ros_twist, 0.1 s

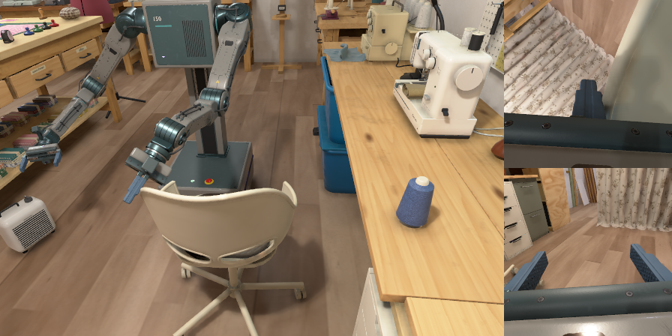R 574 -513 595, 91 41 -7, 41 -91 2, 110. L 929 68 755, 79 -36 -50, -3 79 -61, 0. Camera 1533 485 1275, -82 -13 -56, -12 99 -4

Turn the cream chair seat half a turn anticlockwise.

right_twist: {linear: {x: 0.000, y: 0.000, z: 0.000}, angular: {x: 0.00, y: 0.00, z: 0.00}}
right_gripper: {position: 0.110}
left_twist: {linear: {x: 0.103, y: 0.191, z: -0.002}, angular: {x: 0.01, y: 0.03, z: 0.72}}
left_gripper: {position: 0.000}
